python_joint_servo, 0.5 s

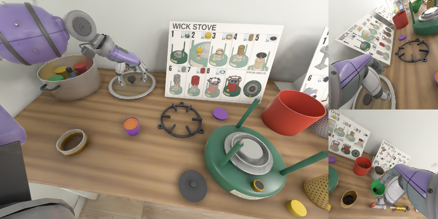R joints 137 80 -71 113 -90 90 -152, 453 -339 1153, 0 0 -100, 100 10 0, 40, tips 15 19 125, 24 74 125, 7 74 125, -10 40 66. L joints 90 93 -60 111 102 -55 -18, 449 370 969, 0 0 -100, -84 55 0, 62, tips 13 -8 124, 21 -85 125, 5 -85 125, -10 -44 56. Torso joints 392. Base. Head 33 48. Camera 165 43 1270, 56 36 -74, 54 -84 0
right.servo_j([2.390, 1.395, -1.236, 1.976, -1.575, 1.567, -2.648])
right.gripper.move(0.040)
right.move_thumb(0.015, 0.019, 0.125)
right.move_index(0.024, 0.074, 0.125)
right.move_middle(0.007, 0.074, 0.125)
right.move_ring(-0.010, 0.040, 0.066)
left.servo_j([1.573, 1.621, -1.048, 1.945, 1.779, -0.955, -0.306])
left.gripper.move(0.062)
left.move_thumb(0.013, -0.008, 0.124)
left.move_index(0.021, -0.085, 0.125)
left.move_middle(0.005, -0.085, 0.125)
left.move_ring(-0.010, -0.044, 0.056)
torso.move(0.392)
base.move(0.000, 0.000, 0.000)
head.move(0.574, 0.838)

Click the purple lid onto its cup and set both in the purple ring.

right.servo_j([2.393, 1.394, -1.234, 1.974, -1.573, 1.569, -2.648])
left.servo_j([1.658, 1.298, -1.113, 2.023, 1.438, -1.020, 0.089])
left.move_thumb(0.014, -0.007, 0.124)
left.move_index(0.022, -0.086, 0.125)
left.move_middle(0.005, -0.086, 0.125)
torso.move(0.391)
